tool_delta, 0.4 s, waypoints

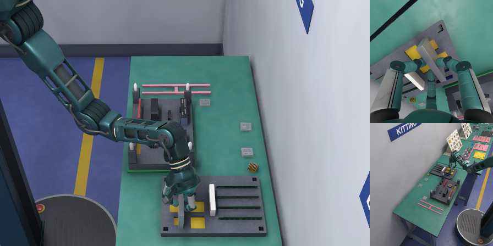R 9 1263 912, 1 100 0, -51 0 86, 21, tips 0 -19 151, 17 10 151, -15 9 151. Base. Camera 1351, 1 71 70, 100 -1 0

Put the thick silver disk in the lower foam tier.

R494505475500499500481t500508498i489494496m508495498
